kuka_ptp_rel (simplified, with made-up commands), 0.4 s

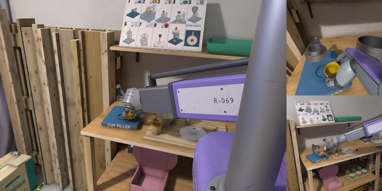R joints -46 70 131 -54 -40 129, 619 469 861, 37 53 -76, 82 -57 0, 27, tips 15 16 122, 15 83 123, 6 35 81, -8 30 73, -18 32 66. Torso joints 711. Camera -269 268 1300, 92 15 -36, 17 -99 3

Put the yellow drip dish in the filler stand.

PTP_REL {A1 -0.24, A2 0.26, A3 12.8, A4 0.17, A5 -0.34, A6 -0.12}
GRIP(12.6)
